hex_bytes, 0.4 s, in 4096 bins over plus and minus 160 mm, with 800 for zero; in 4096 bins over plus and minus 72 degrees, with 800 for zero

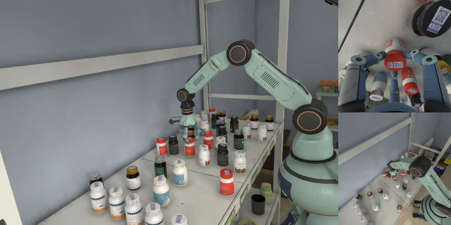R 66 507 1227, 0 100 0, 34 0 94, 42, tips 0 -29 145, 26 15 146, -25 13 145. Base. Camera 601, -2 27 96, 100 8 0

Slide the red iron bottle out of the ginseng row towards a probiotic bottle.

8037FF7A0800800800CF0800800800800800800800800800800800800
